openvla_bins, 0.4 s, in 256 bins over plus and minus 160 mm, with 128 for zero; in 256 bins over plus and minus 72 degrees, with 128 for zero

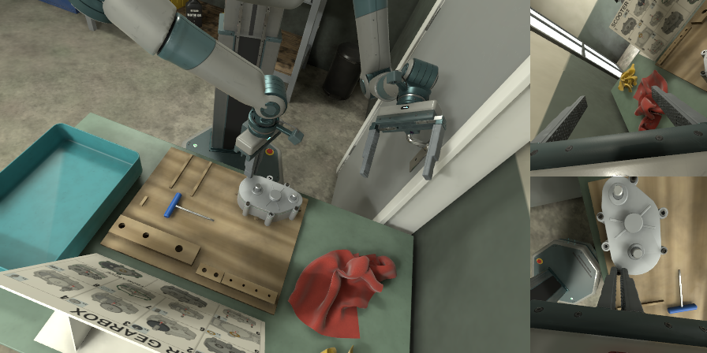R -38 -16 856, -18 58 80, -60 58 -55, 8. L 282 -10 687, -34 90 -28, -68 -3 73, 128. Base. Camera 757, 18 -58 -79

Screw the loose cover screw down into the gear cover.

128 129 128 113 177 194 0 128 128 128 128 128 128 255 128 128 128
